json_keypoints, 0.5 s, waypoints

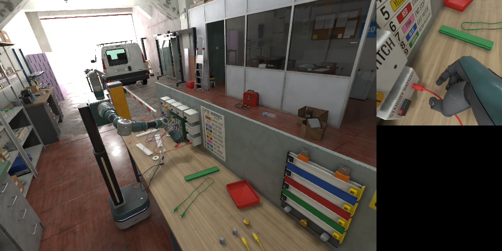R 541 -495 998, 55 18 -82, 1 -98 -20, 15, tips 15 26 124, 15 67 126, 6 44 74, -10 40 66, -21 39 60. Base. Camera 1 -1700 1763, 40 81 -44, 86 -49 -11
{"arm": {"points": [475.0, -515.7, 1096.7, 540.4, -477.6, 1002.0, 540.9, -511.7, 995.0], "thumb": [14.9, 25.7, 124.1], "index": [15.3, 67.5, 125.6], "middle": [6.3, 43.6, 74.1], "ring": [-9.8, 40.1, 65.9], "little": [-21.0, 38.8, 59.8]}, "base": [0.0, 0.0, 0.000]}

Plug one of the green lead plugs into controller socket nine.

{"arm": {"points": [411.9, -494.8, 1244.1, 467.8, -417.1, 1169.5, 481.7, -448.1, 1156.4], "thumb": [15.5, 25.2, 124.1], "index": [15.3, 68.5, 125.6], "middle": [6.3, 43.7, 74.3], "ring": [-9.9, 40.2, 65.4], "little": [-20.8, 38.7, 59.8]}, "base": [0.1, 0.0, 0.000]}
